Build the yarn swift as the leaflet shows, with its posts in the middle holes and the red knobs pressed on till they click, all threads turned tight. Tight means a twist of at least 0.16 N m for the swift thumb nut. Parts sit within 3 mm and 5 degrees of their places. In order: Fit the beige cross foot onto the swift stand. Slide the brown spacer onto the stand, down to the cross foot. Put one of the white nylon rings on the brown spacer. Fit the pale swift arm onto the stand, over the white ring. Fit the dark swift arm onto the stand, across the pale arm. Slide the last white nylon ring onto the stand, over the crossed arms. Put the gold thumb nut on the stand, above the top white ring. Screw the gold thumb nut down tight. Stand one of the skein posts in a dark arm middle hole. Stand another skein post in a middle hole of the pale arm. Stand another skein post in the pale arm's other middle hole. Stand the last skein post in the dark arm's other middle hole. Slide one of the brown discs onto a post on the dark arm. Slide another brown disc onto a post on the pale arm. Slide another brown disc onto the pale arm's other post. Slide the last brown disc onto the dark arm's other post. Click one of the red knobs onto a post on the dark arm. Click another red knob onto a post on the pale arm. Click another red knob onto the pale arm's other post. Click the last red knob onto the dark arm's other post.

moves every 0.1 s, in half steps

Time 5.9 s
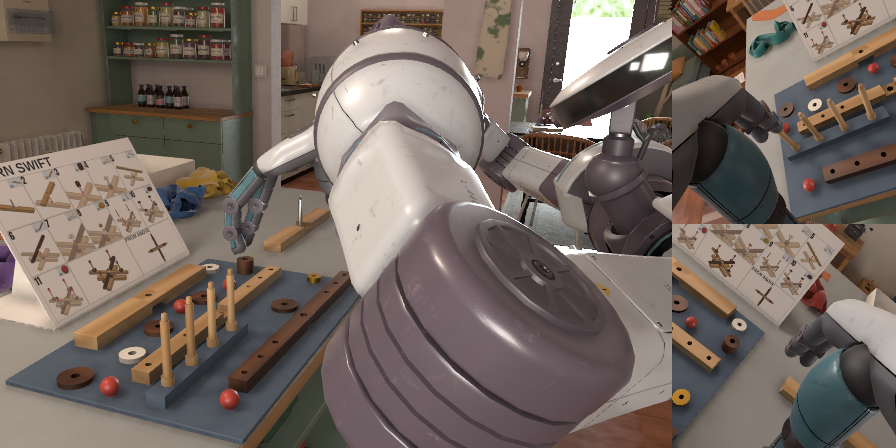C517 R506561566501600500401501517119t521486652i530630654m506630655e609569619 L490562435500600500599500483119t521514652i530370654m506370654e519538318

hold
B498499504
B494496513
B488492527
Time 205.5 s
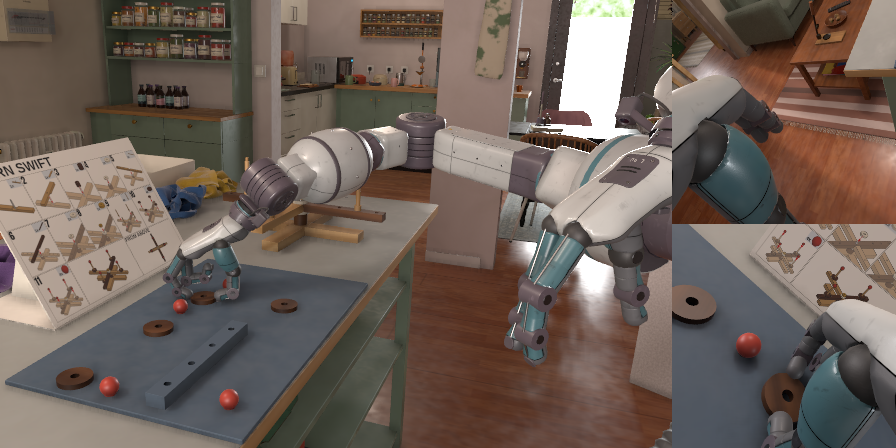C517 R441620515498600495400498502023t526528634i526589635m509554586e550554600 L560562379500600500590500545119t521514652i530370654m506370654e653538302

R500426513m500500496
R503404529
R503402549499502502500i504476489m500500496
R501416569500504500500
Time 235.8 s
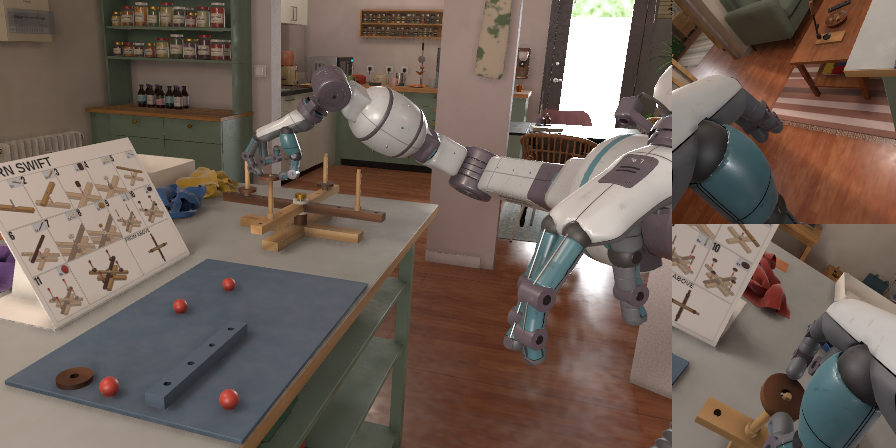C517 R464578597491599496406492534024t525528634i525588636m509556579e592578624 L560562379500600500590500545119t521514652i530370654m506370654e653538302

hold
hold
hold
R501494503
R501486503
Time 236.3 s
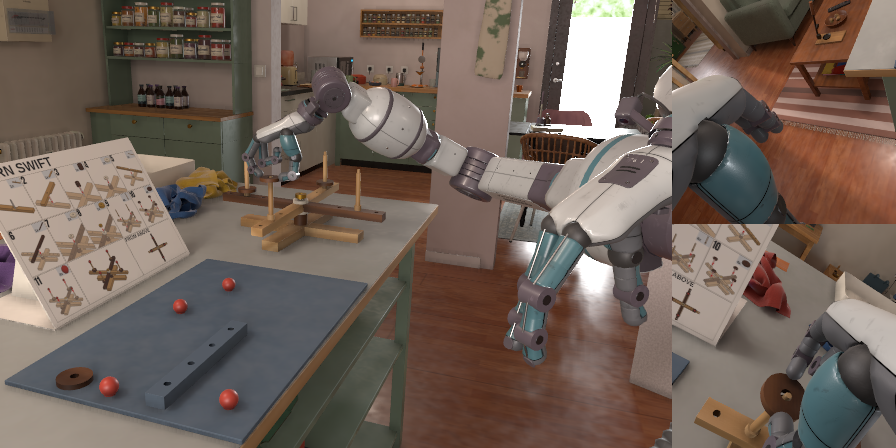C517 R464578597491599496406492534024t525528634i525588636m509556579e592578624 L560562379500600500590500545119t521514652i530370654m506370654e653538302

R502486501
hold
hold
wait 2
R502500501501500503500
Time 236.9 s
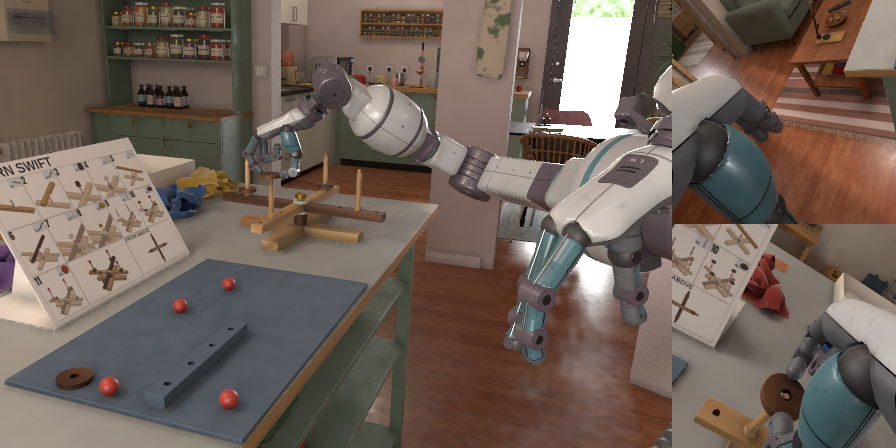C517 R465577597491599496406492534024t525528634i525588636m509556579e591578624 L560562379500600500590500545119t521514652i530370654m506370654e653538302

R502500501503500504500
hold
R500502500
R500508500
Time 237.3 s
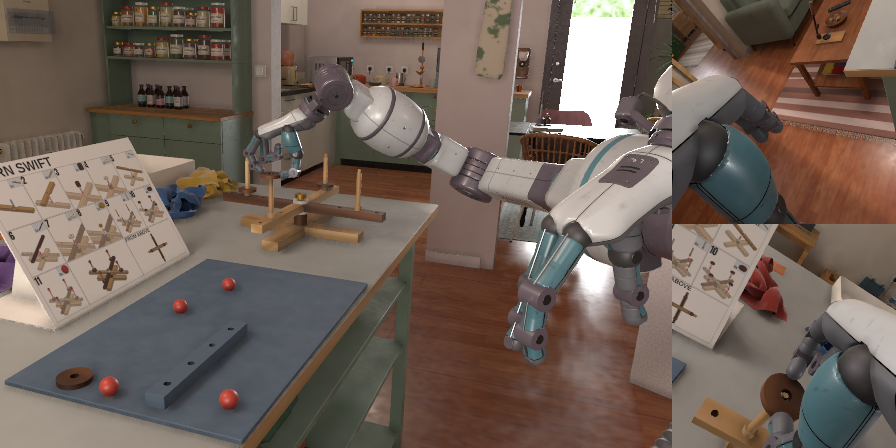C517 R465577597489599497406490533024t525528634i525588636m509556579e592579624 L560562379500600500590500545119t521514652i530370654m506370654e653538302

R500512500
R500512500
R500508500
hold
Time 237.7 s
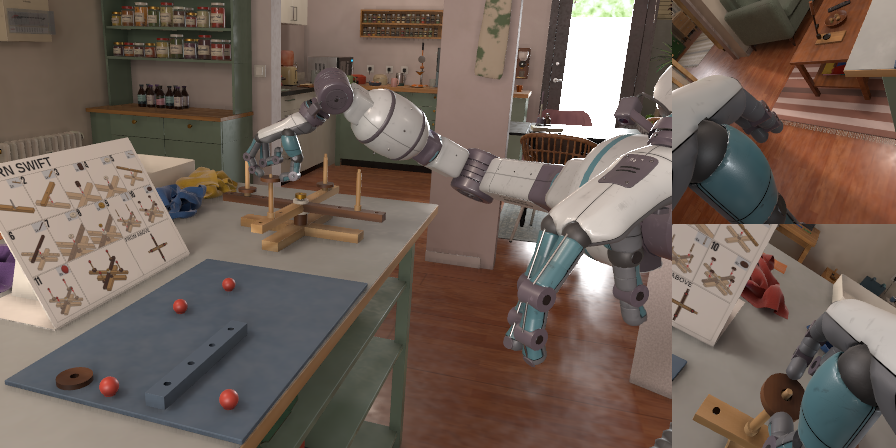C517 R465579597489599497406490533024t525528634i525588636m509556579e593579624 L560562379500600500590500545119t521514652i530370654m506370654e653538302

hold
hold
R500526500
R500554500e519504506
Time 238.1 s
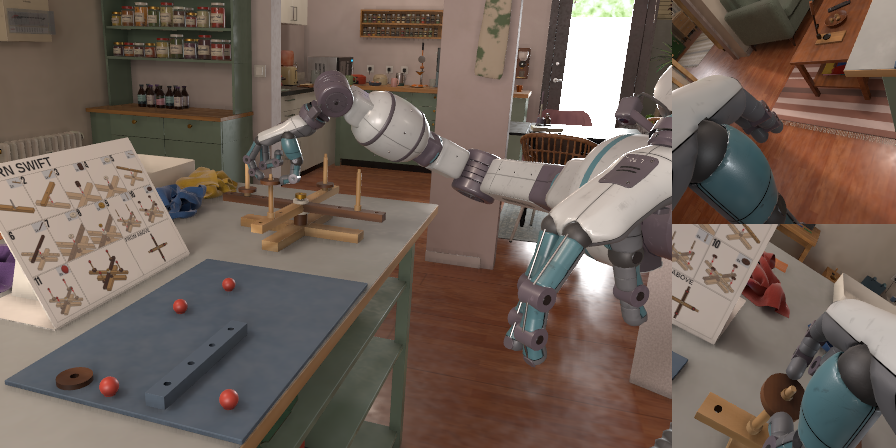C517 R465582597489599497406491534024t525528634i525588636m509556579e593580624 L560562379500600500590500545119t521514652i530370654m506370654e653538302

R499572502
R500572500
R500562500
R500550500
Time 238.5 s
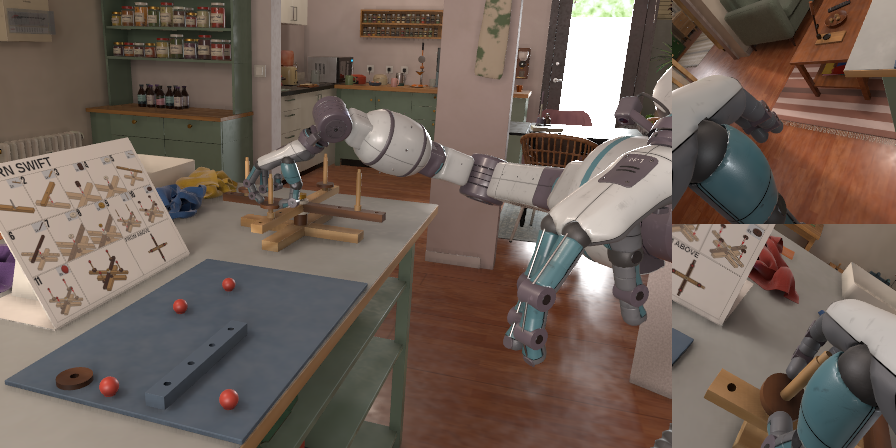C517 R465596597489599497406491534024t526528634i525588636m509556579e598582626 L560562379500600500590500545119t521514652i530370654m506370654e652539302

R500526500
R501510498
hold
hold
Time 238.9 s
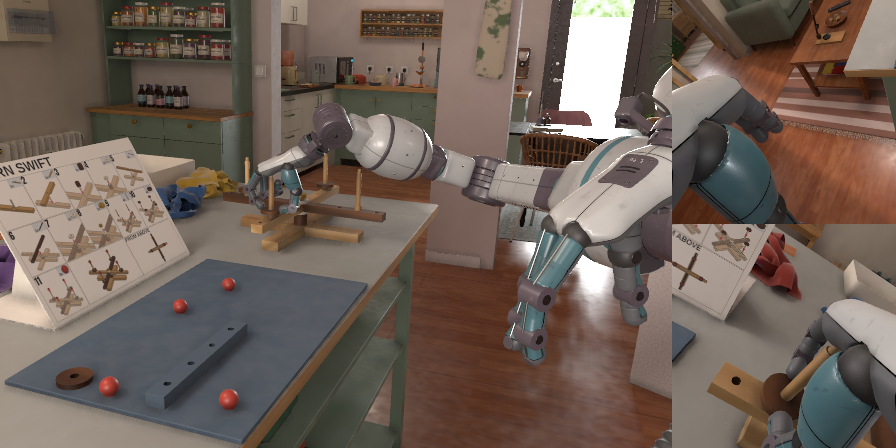C517 R465598597489599497406491534024t526528634i525588636m509556579e600583626 L560562379500600500590500545119t521514652i530370654m506370654e652539302

R500498500t503520492i503480492
Rt501510497i501490497
R499498502t499500500i501500500
Rt500499500i501501500
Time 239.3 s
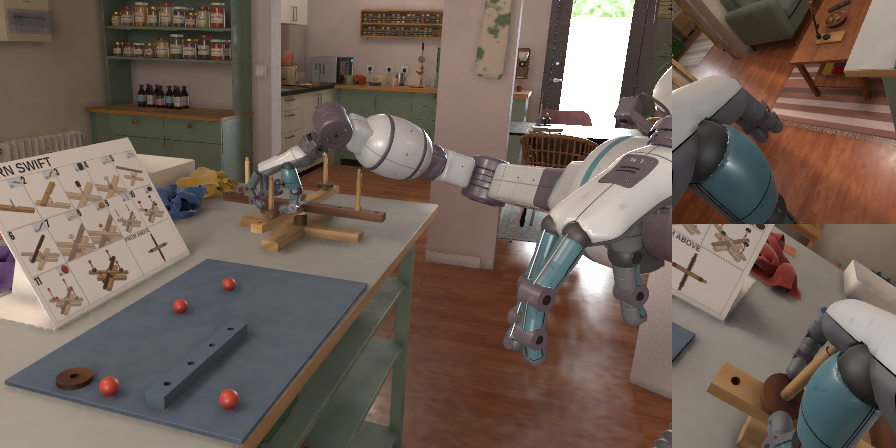C517 R465598597489599497406491534024t525528634i525588636m509556579e599583626 L560562379500600500590500545119t521514652i530370654m506370654e652539302

Ri500501500
R500494500t500498500i499502500
R500468500t499496500i499504499m500499505
R501438498t498494505i499506503m500500507
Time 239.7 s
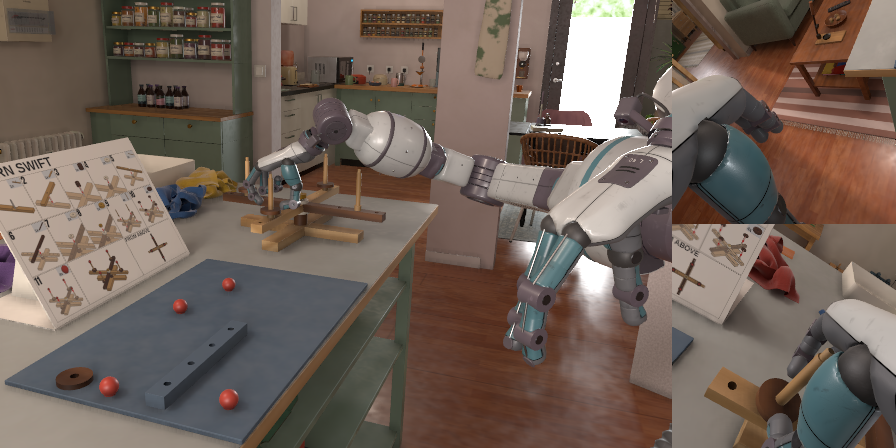C517 R464593597489599497406490533028t525525634i525591636m509555581e599582626 L560562379500600500590500545119t521514652i530370654m506370654e652539302

R498408495501498498500t499496504m500500507
R496394486m500500507e457468490
R486396463501496498500t499499500i499500501m500499506e446456486
R478416436501494498500t499500500m500499505
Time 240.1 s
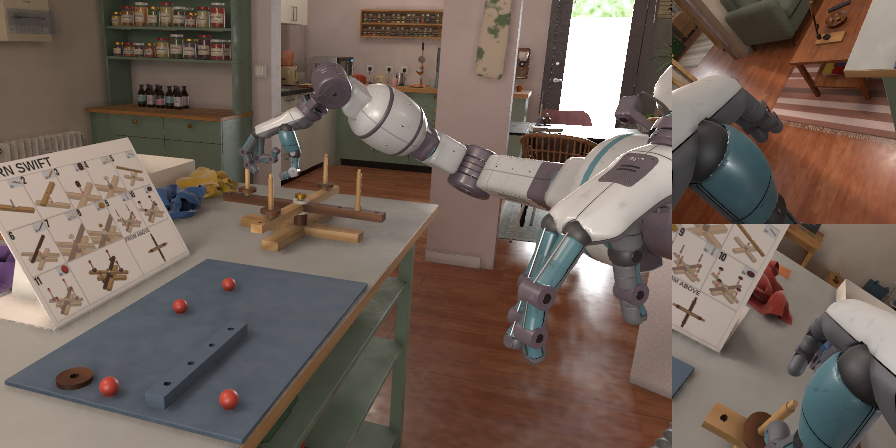C517 R463574592490599497405491531033t524521638i524595639m509555590e591577624 L560562379500600500590501545119t521514652i530370654m506370654e653538302

R468448412501490498500m500499503
R463478396501490498500
R460504389501490498500
R463518389500488500500m500500501
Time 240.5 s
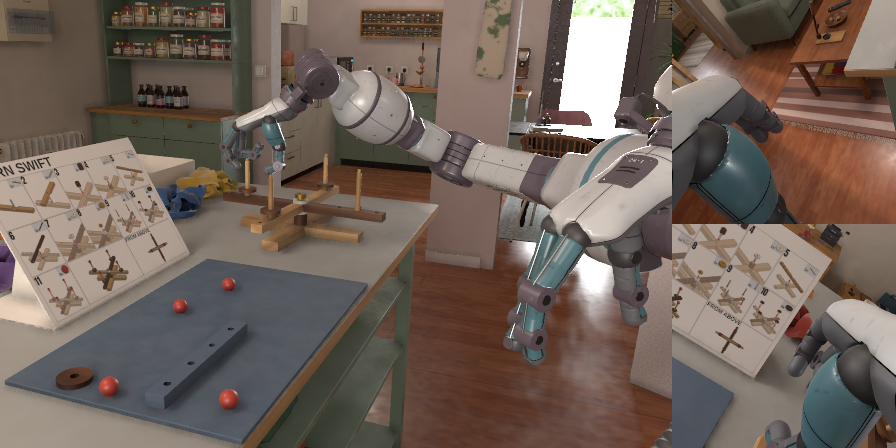C517 R456570571491600497403492525032t523522638i524595639m509554592e578568619 L560562379500600500590500545119t521514652i530370654m506370654e653538302

R464526391498488499500
R464530391498488499500
R461530392498488499500
R461528392500488500500
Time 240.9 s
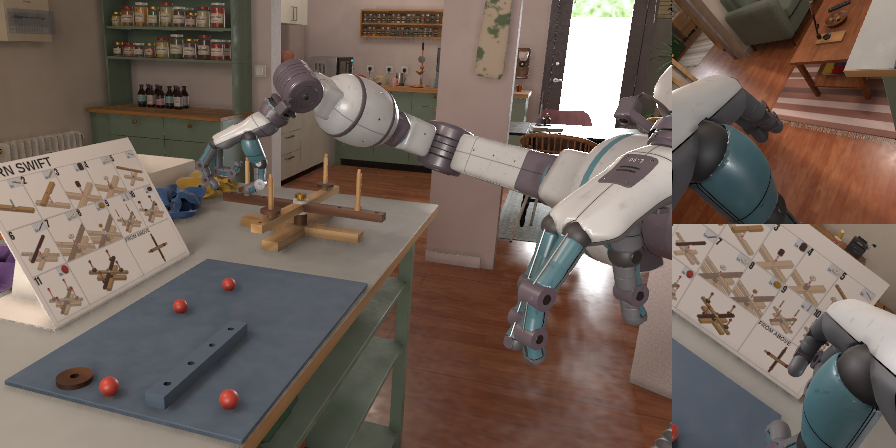C517 R448576549493600496402493516032t523522638i524595639m509554593e568561614 L560562379500600500590500545119t521514652i530370654m506370654e653538302

R461528392500490500500
R464528391500490500500e441474459
R464528391498488499500e440474451
R462530390498488499500e443474451
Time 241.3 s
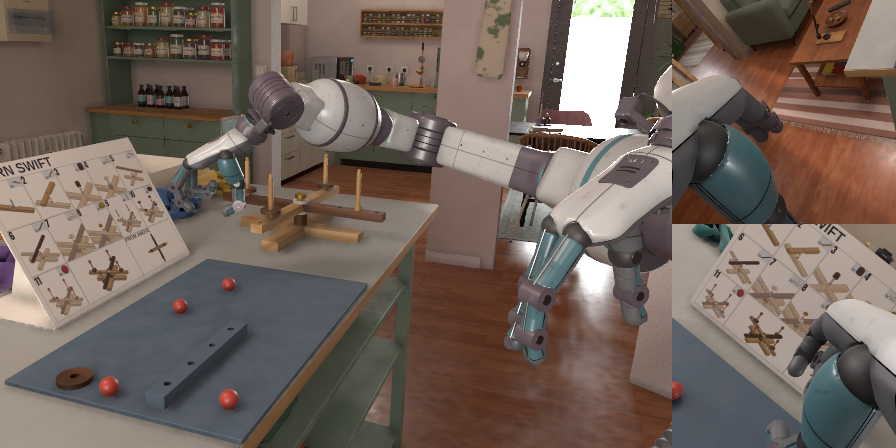C517 R440582526495600496400495508032t523522638i524595639m509554593e556554605 L560562379500600500590500545119t521514652i530370654m506370654e653538302

R461526392499488502500e443470446
R464528391500488500500e440478440
R464528391500490500500
R462528390500490500500
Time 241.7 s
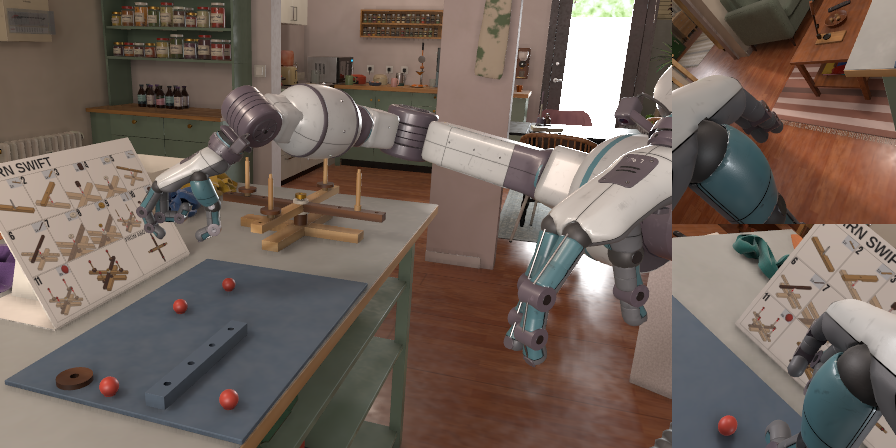C517 R433588504496600496400496501032t523522638i524595639m509554593e543549592 L560562379500600500590500545119t521514652i530370654m506370654e653538302

R461526392500488500500
R461526392498488499500
R464526391497488501500
R464528391499490502500e448498419
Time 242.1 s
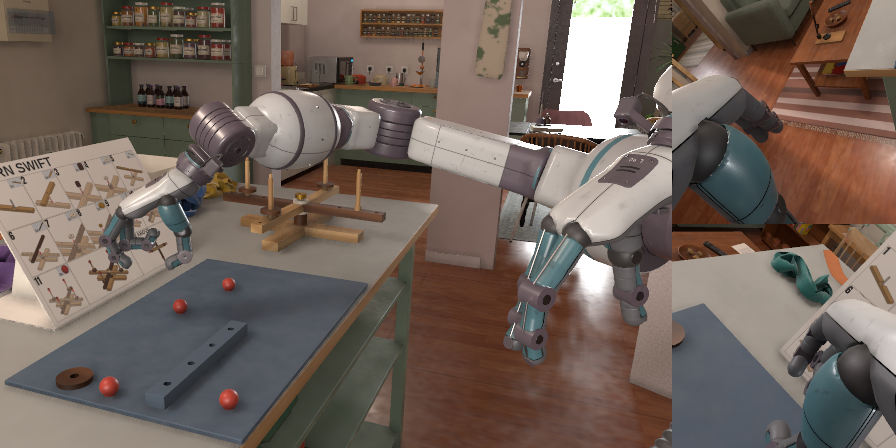C517 R425594482497600495400497492032t523522638i524595639m509554593e531545576 L560562379500600500590500545119t521514652i530370654m506370654e653538302

R463528393500490500500
R461528392500488500500
R461528392499488502500
R461528392499490502500
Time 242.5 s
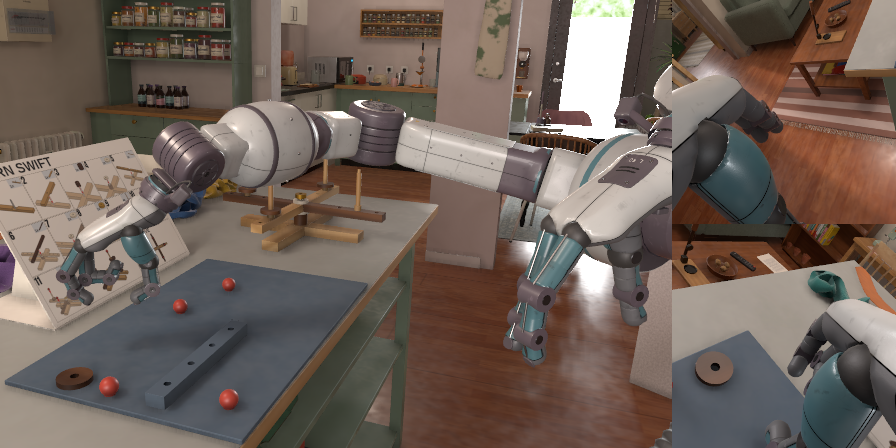C517 R418600459499600495401498484032t523522638i524595639m509554593e521545558 L560562379500600500590500545119t521514652i530370654m506370654e653538302

R463532396499494502500e462510402
R466540404501496503500e470520409
R475548429
R484544459499498502500
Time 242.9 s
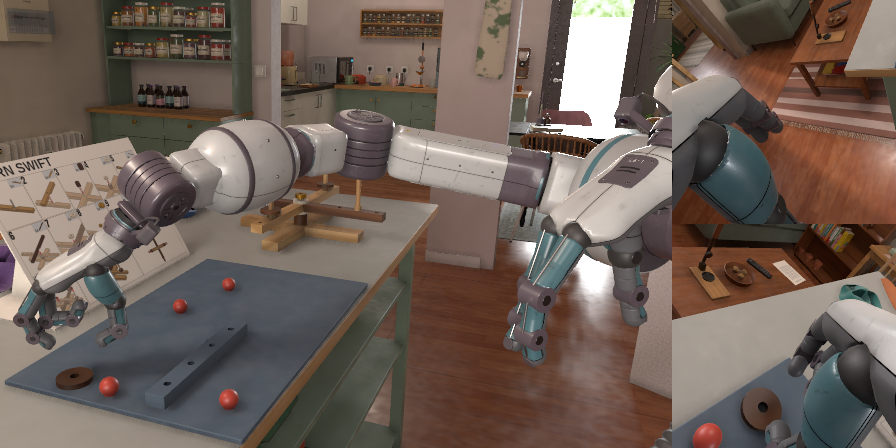C517 R412609442499600496402498482032t523522638i524595639m509554593e514548539 L560562379500600500590500545119t521514652i530370654m506370654e653538302

R492530486
hold
hold
hold
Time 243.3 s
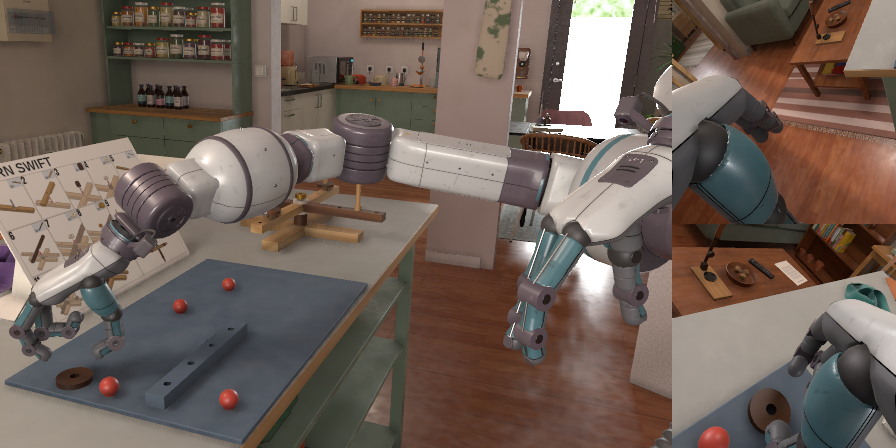C517 R411611441499600495402498481032t523522638i524595639m509554593e514549537 L560562379500600500590500545119t521514652i530370654m506370654e653538302

R500520500
R500540500
R499548502
R500536500t501501497i501499497
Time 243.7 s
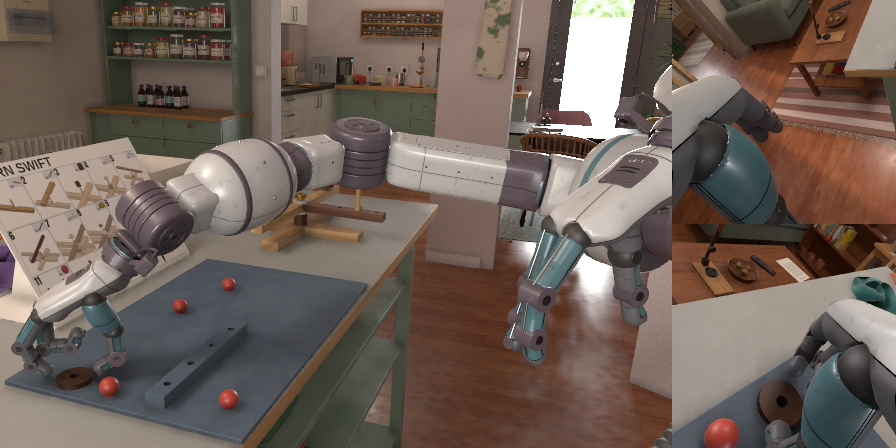C517 R411618441499600495402498481032t523522638i524595639m509554593e513552537 L560562379500600500590500545119t521514652i530370654m506370654e653538302

R500526500t501505496i501496496
R500520500i501496496
R500512500t500503498i501496498
Ri501496499
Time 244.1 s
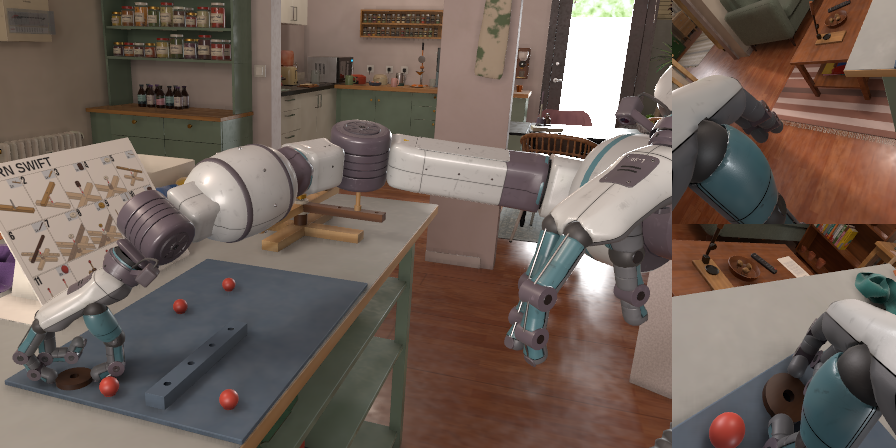C517 R411621441499600495402498481026t524526633i525590635m509554593e513553536 L560562379499600500590501545119t521514652i530370654m506370654e653538302

Rt500501502m500500499
Rt501510500i502489496m500500497
Rt502519497i503482493m500499496
Rt502521495i503481493m500500496
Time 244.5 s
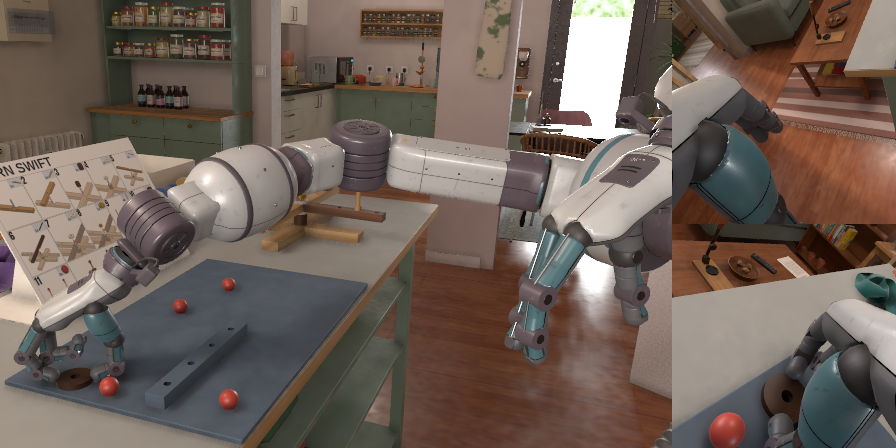C517 R411621441499600495402498481023t524527635i526587634m509554590e513553536 L560562379499600500590501545119t521514652i530370654m506370654e653538302

R499504502t502522492i503479493m500500496
R503486511t503524490i503479492m500500496
R512466525m500500496
R529450552i504478491m500500496e519480565
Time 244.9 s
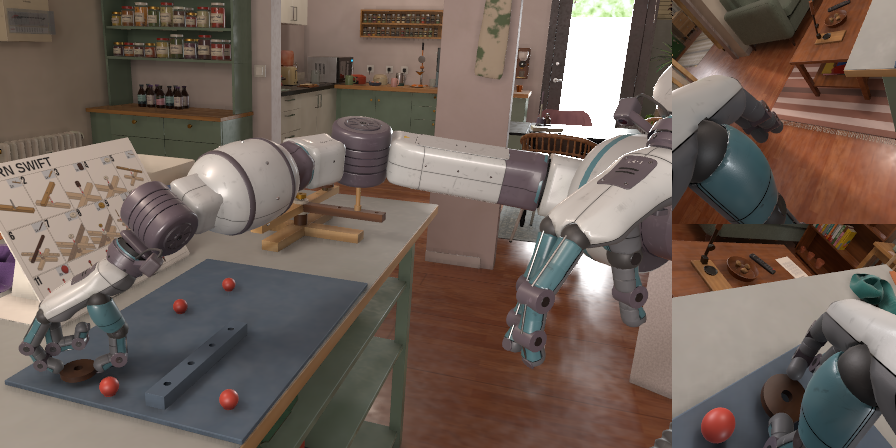C517 R413617444499600495402498481023t524527635i525588635m509554585e514551539 L560562379500600500590500545119t521514652i530370654m506370654e653538302

R546446578500502500500e529486593
R557458597500504500500m500500496
R559468601500504500500
R559476601
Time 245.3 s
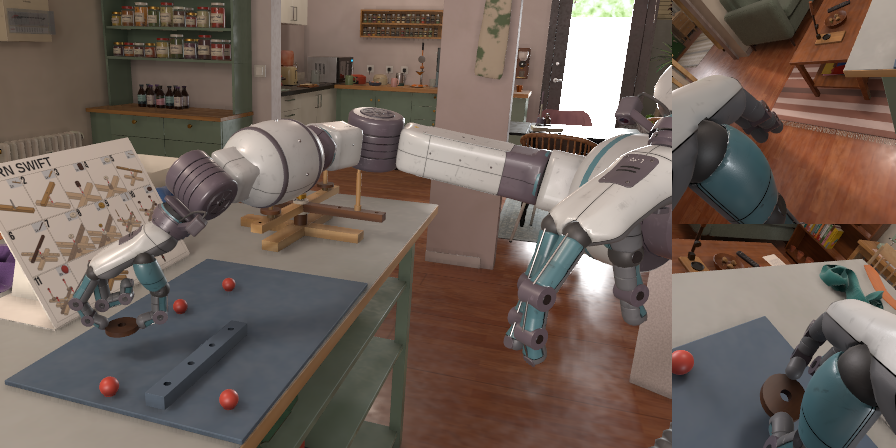C517 R424608463497600495401496484022t524528635i526588636m509554580e521548560 L560562379500600500590500545119t521514652i530370654m506370654e653538302

R559476601499504497500m500502498
R561476602499506497500e556510599
R561476602501506498500
R560476603501506498500
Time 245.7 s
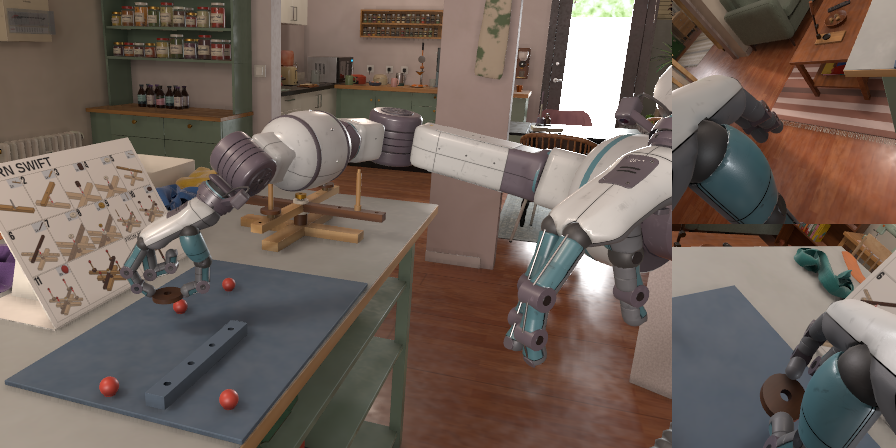C517 R436604483496600495401496487023t524528634i526588636m509556579e533550580 L560562379500600500590500545119t521514652i530370654m506370654e653538302

R560476603499506497500
R561476602499506497500
R561476602501504498500
R561476602501504498500
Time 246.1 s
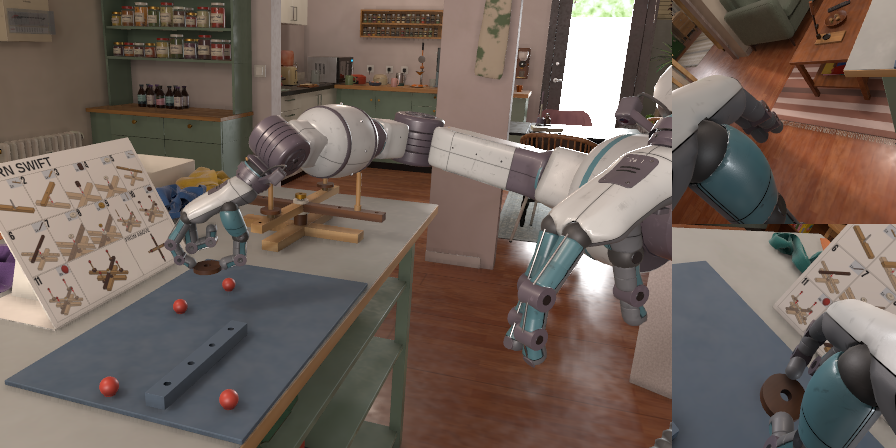C517 R448598504496600494401495491023t524528634i526588636m509556579e548553598 L560562379500600500590500545119t521514652i530370654m506370654e653538302

R560476603501506498500
R558476602499506497500
R558476602499506497500
R561476602501506498500
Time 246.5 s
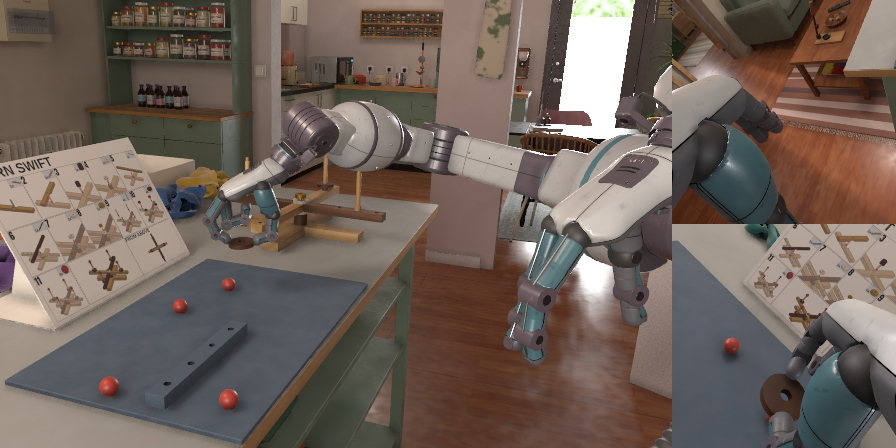C517 R461593525495600494400495495023t524528634i526588636m509556579e565561612 L560562379500600500590500545119t521514652i530370654m506370654e653538302

R561476602501506498500
R561474602501506498500e583546545
R560476603e582542538
R560476603501504498500e586542535
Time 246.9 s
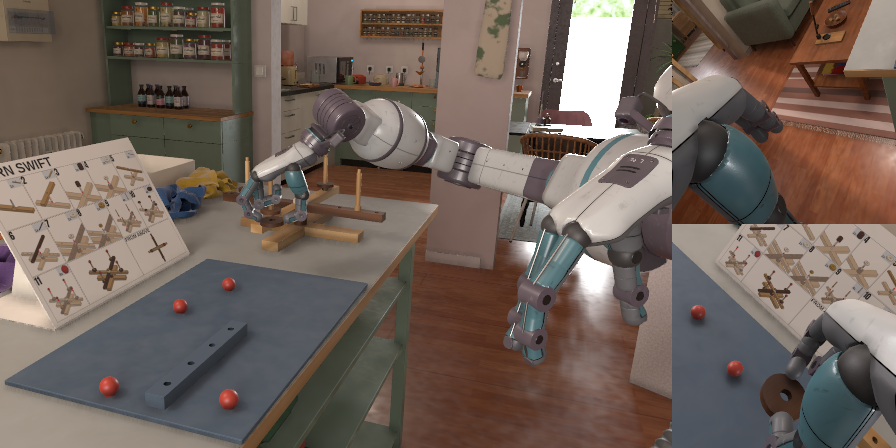C517 R473588545495600494400495498023t524528634i526588636m509556579e582571621 L560562379500600500590500545119t521514652i530370654m506370654e653538302

R560476603501506498500
R559474601500506500500
R558476602498506499500
R560476603499506497500
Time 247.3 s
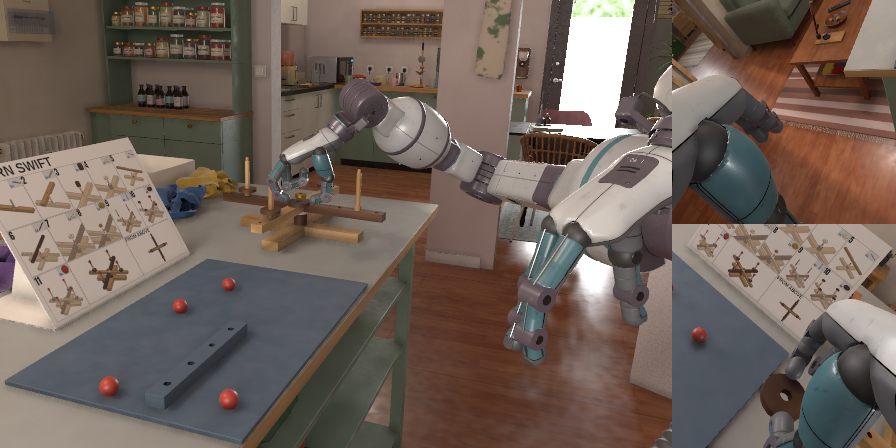C517 R485583566494600494400494503023t524528634i526588636m509556579e599581626 L560562379500600500590500545119t521514652i530370654m506370654e653538302

R560476603501506498500t504522490i503477489e569540511
R560476603501506498500e564532508
R560476603501506498500e563534505
R560474603501506498500e554532502
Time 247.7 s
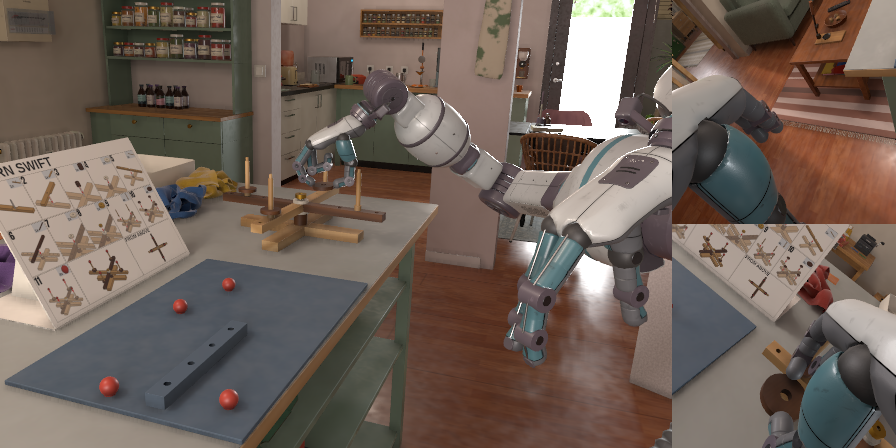C517 R497578586493600494400494507024t525528634i526588636m509556579e613589627 L560562379500600500590500545119t521514652i530370654m506370654e653538302

R558474602500504500500e550526500
R561478602501504498500
R559474601
R557478597501502498500
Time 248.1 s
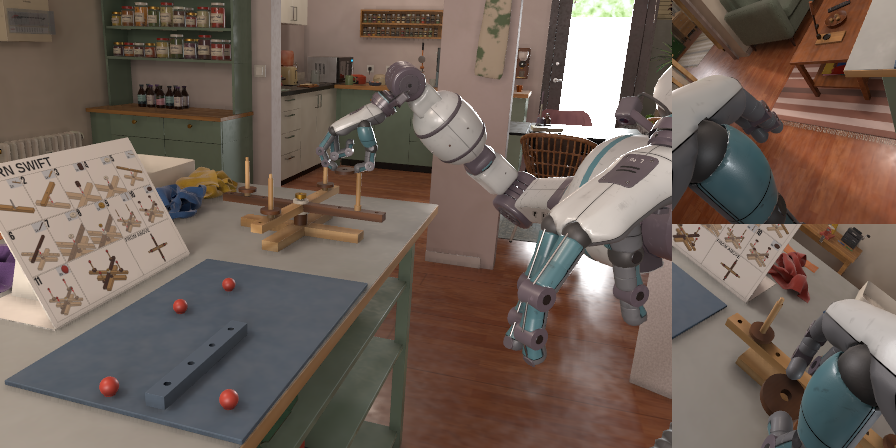C517 R509573607493600494401493509023t525528634i525588636m509556579e623595627 L560562379500600500590500545119t521514652i530370654m506370654e653538302

R551484590
R539500567
R524512540
R508512518
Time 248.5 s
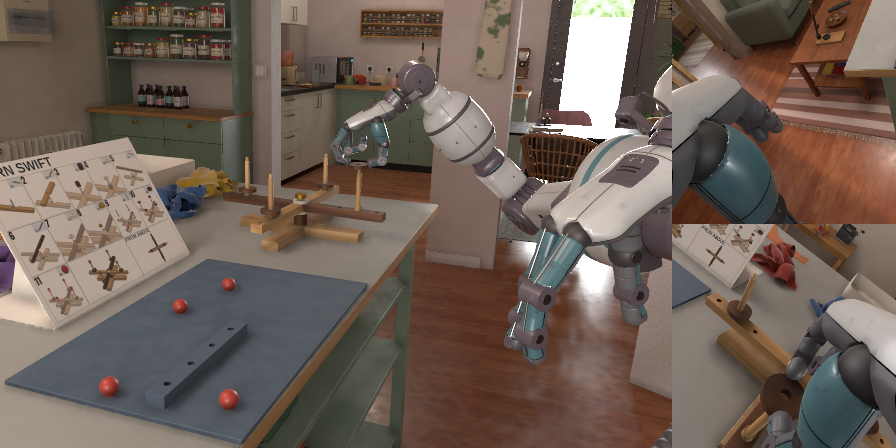C517 R516574619493600495401493510023t525528634i525588636m509556579e628598626 L560562379500600500590500545119t521514652i530370654m506370654e653538302

hold
R500500500
hold
hold
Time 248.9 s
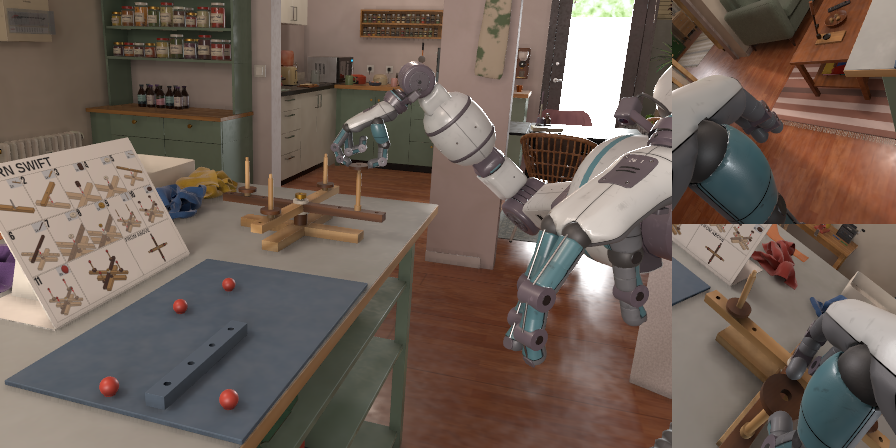C517 R517574619493600495401494510023t525528634i525588636m509556579e629599626 L560562379500600500590500545119t521514652i530370654m506370654e653538302

R503500499495500504500
R504500497493500508500
R504500500
R502498501498500504500
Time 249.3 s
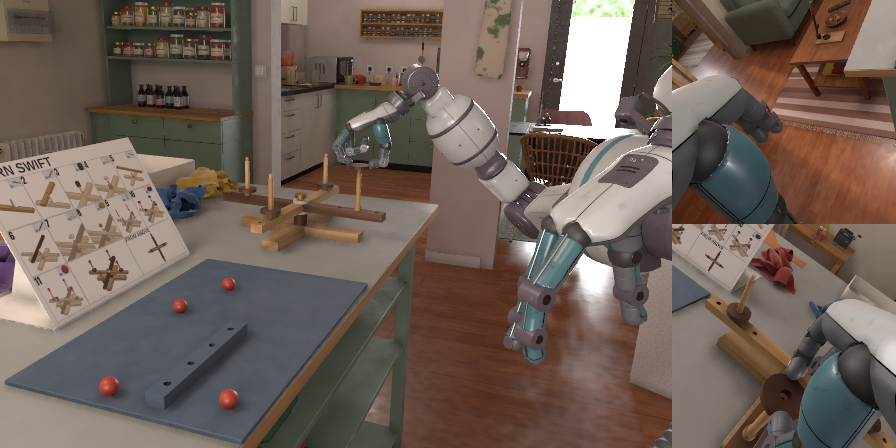C517 R517574619490599492401491510023t525528634i525588636m509556579e630601625 L560562379500600500590500545119t521514652i530370654m506370654e653538302

R500498500e506494501
Re506496501
hold
hold
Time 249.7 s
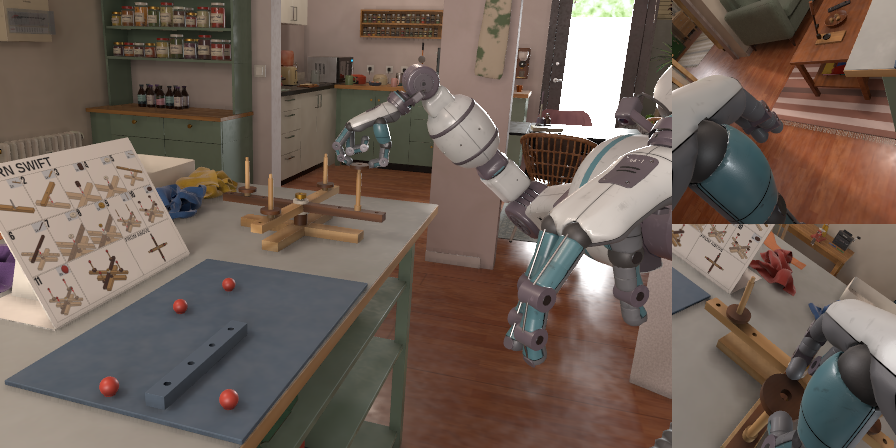C517 R517573619489599492401490510023t525528634i525588636m509556579e631601626 L560562379500600500590500545119t521514652i530370654m506370654e653538302

R499504502
R499506502
R499510502
R500510500
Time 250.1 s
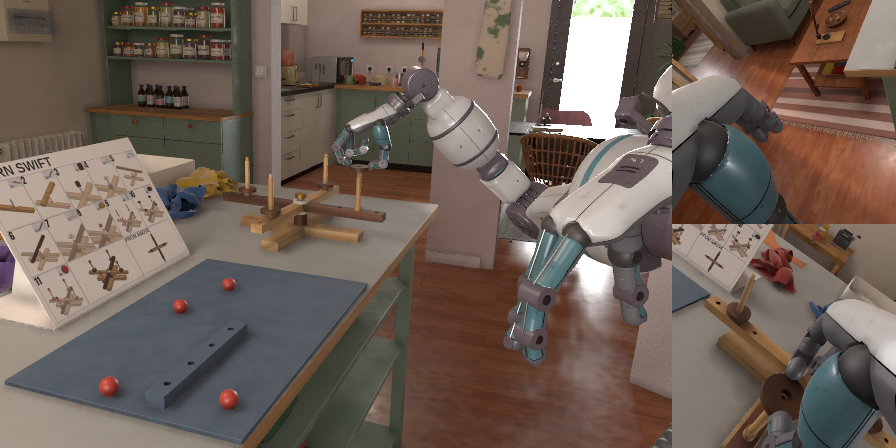C517 R517575619489599492401490510023t525528634i525588636m509556579e631601625 L560562379500600500590500545119t521514652i530370654m506370654e653538302

R500512500
R500512500
R500512500
R501512498
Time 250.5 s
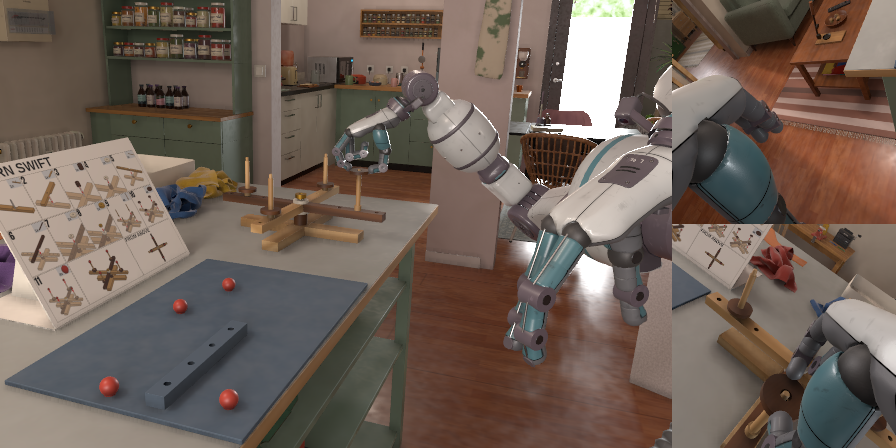C517 R517577619489599492401490510023t525528634i525588636m509556579e633602625 L560562379500600500590500545119t521514652i530370654m506370654e653538302

R501512498
hold
hold
hold
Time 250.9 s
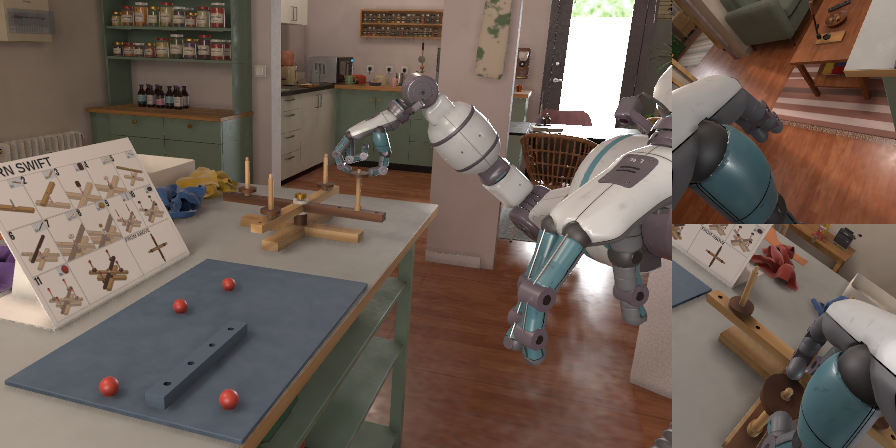C517 R517579619489599492401490510023t525528634i525588636m509556579e633603625 L560562379500600500590500545119t521514652i530370654m506370654e653538302

R500526500
R500554500
R500572500
R500570500
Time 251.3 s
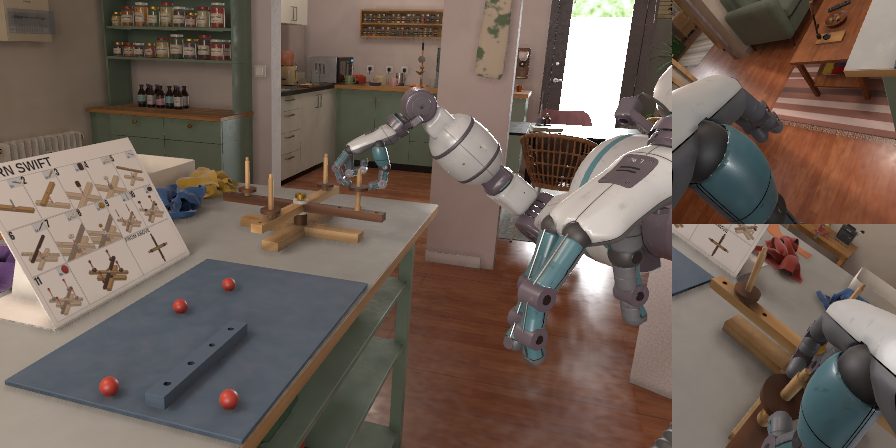C517 R517589619489599492401490510023t525528634i525588636m509556579e637607623 L560562379500600500590500545119t521514652i530370654m506370654e653538302

R500562500
R500550500
R500528500
hold
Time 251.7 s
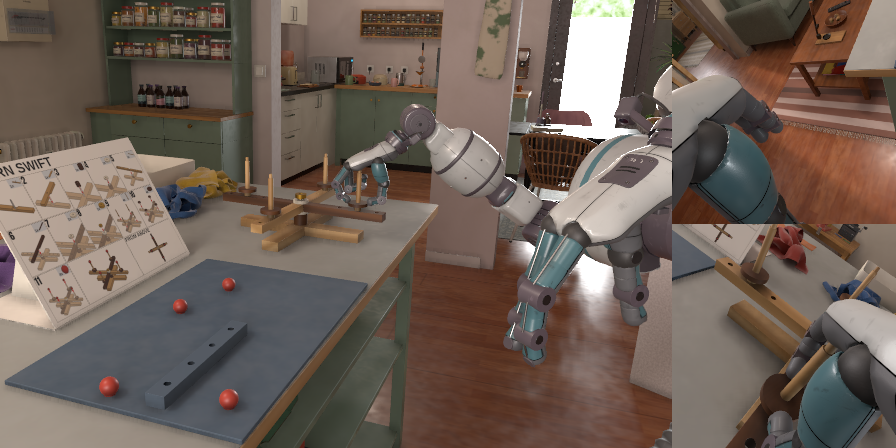C517 R517598619489599492401490510023t525528634i525588636m509556579e642612621 L560562379500600500590500545119t521514652i530370654m506370654e653538302

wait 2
Rt501512496i502488495
R500498500t500499500i500499500
Ri500501500
hold
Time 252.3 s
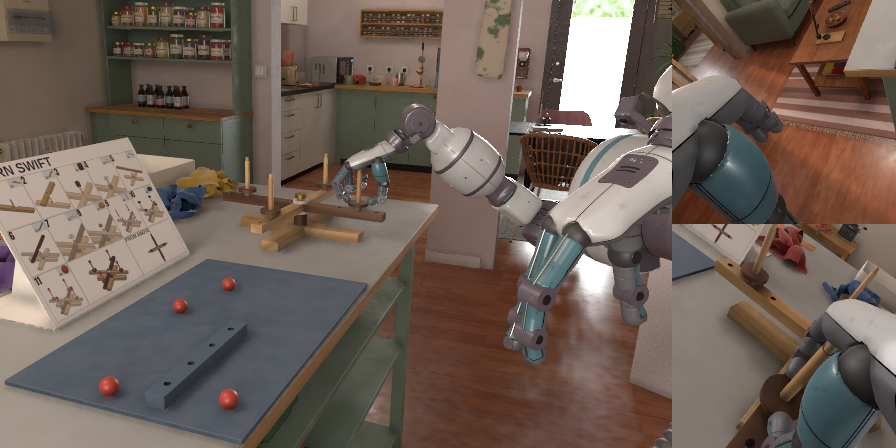C517 R517597619489599492401490510024t525527634i525588636m509556579e642612621 L560562379500600500590500545119t521514652i530370654m506370654e653538302

Rt500499500i500502500
R500496500t500497500i500504500m500499504
R500476500t498494505i499506503m500500507
R500454500t498495504i498505503m500500507
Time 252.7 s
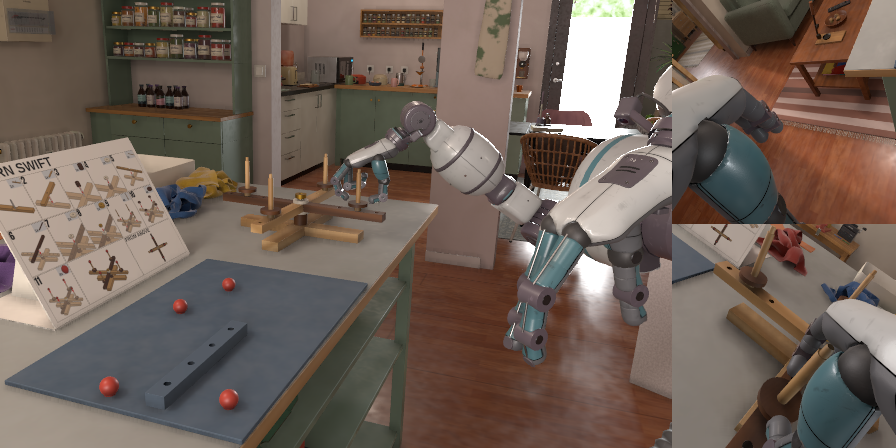C517 R517594619489599492401490510031t524523637i525594638m509555584e641611621 L560562379500600500590500545119t521514652i530370654m506370654e653538302

R498428499m500500507
R497412496501500498500m500499506e457452520
R490406485m500499506e452444522
R482414474502500496500
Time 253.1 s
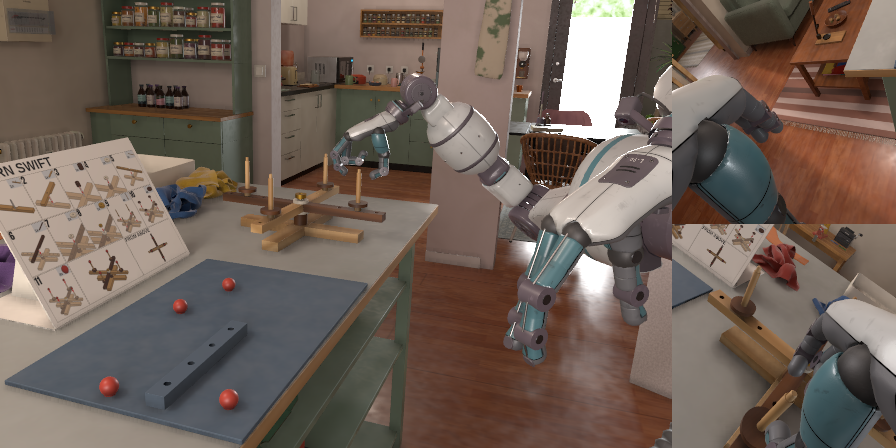C517 R516577617490599492401490510033t523521638i524595639m509554592e633603625 L560562379500600500590500545119t521514652i530370654m506370654e653538302

R473436462
R470458459
R479480472
hold
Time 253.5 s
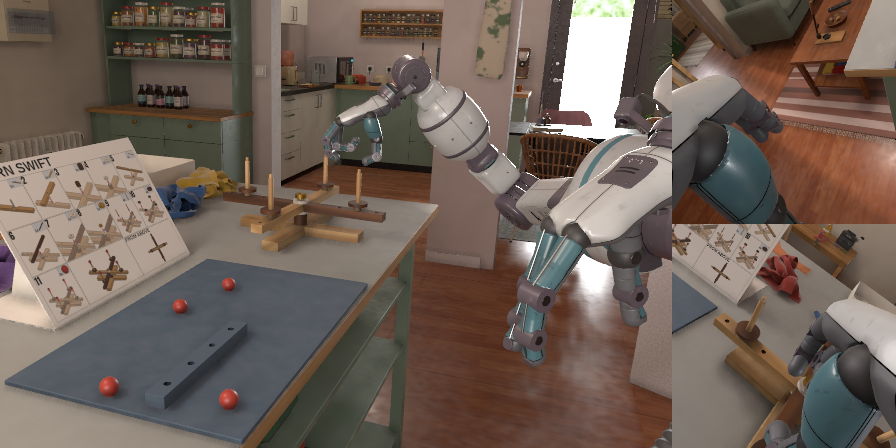C517 R511569611491599493401492510033t523521638i524595639m509554593e624596627 L560562379500600500590500545119t521514652i530370654m506370654e653538302

R500500500
hold
hold
Rt501497503i500504505m499500505
Rt501488511i502515513m499503525
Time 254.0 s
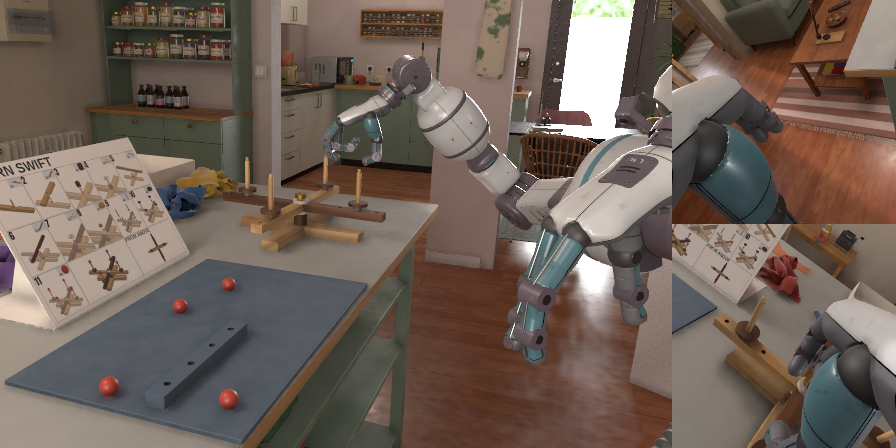C517 R511569611491599493401492510034t524521639i523596641m509554594e624596627 L560562379500600500590500545119t521514652i530370654m506370654e653538302

Rt502476514i505526514m498528550
Rt498472510i509524509m500566553
Rt500479504i507516502m501563533
Rt498489499i505507499m503542510
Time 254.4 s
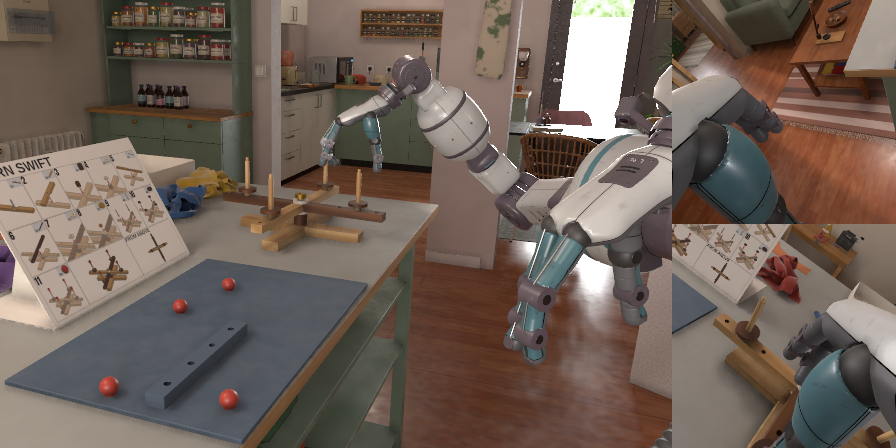C517 R511569611491599493401492510108t523490653i531627655m507610655e624596627 L560562379500600500590500545119t521514652i530370654m506370654e653538302

Rt498496499m502520500
hold
hold
R482508474t500502501i500497501m500501500
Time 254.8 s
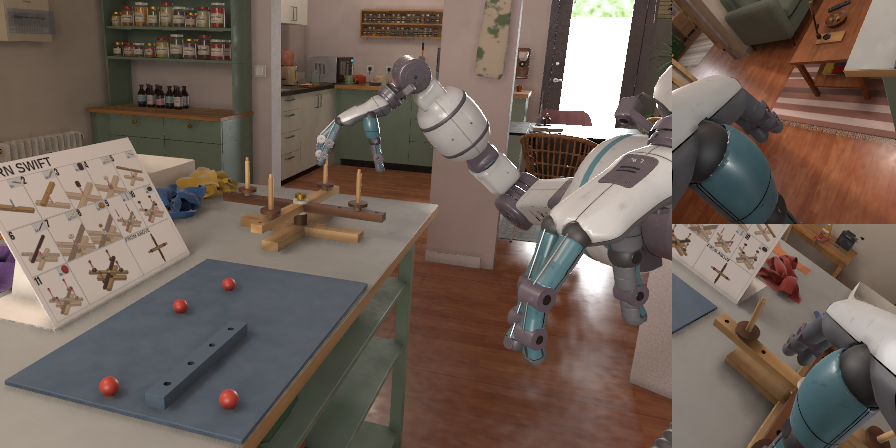C517 R511569611491599493401492510119t521487652i533629654m509630655e624596627 L560562379500600500590500545119t521514652i530370654m506370654e653538302

R462518448t500505502i500494501m500496500
R445526422503500499500t500509501i500491500m500492499
R438530414t500510501i500490500m500490500
R434532407501500498500t500510500i500491500m500490500e453466502
